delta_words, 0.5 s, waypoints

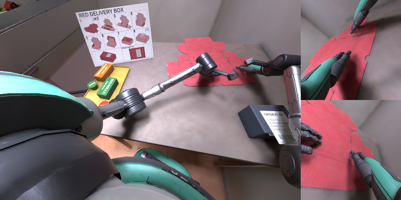R 480 444 396, 0 100 -2, 33 1 94, 30, tips 56 104 74, 27 143 97, -5 154 101, -18 145 98, -40 123 85. L 283 452 406, 3 100 2, -66 4 -75, 30, tips 56 -104 74, 27 -143 97, 5 -156 99, -17 -145 97, -40 -123 85. Base. Head 29 49. Camera 1255, -6 83 55, 100 7 0

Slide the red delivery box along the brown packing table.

R left 8 down 14 away 20 tipnear 1 ccw 3 tipleft 1 close 3t500500500i500500500m513496504r500500500l500501498 L left 2 down 16 near 22 tipnear 4 ccw 6 tipleft 3 close 16t501501500i501501502m502531525r500504504l500500500 B500500500 E499500
